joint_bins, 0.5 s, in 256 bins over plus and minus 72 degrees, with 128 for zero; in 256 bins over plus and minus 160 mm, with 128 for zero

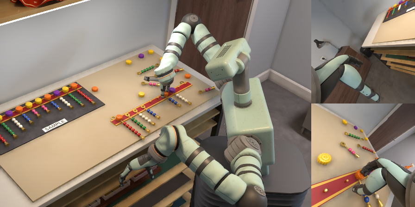R joints 136 77 -115 134 -121 128 -49, 385 -286 50, -1 0 -100, -25 -97 1, 38, tips 12 14 105, 17 64 105, 3 65 105. L joints 137 111 -95 123 115 -98 87, 476 374 181, 0 0 -100, -96 -29 0, 81, tips 13 10 103, 18 -89 104, 3 -90 105. Torso joints 132. Base. Camera 485 1325 1227, -3 -79 -61, -100 -3 9

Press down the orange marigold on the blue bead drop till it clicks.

123 127 128 127 127 124 131 123 128 128 128 128 128 128 129 129 128 128 127 128 127 128 128 128 255 128 128 128 128 128 128 128 128 128 128 128 128 128
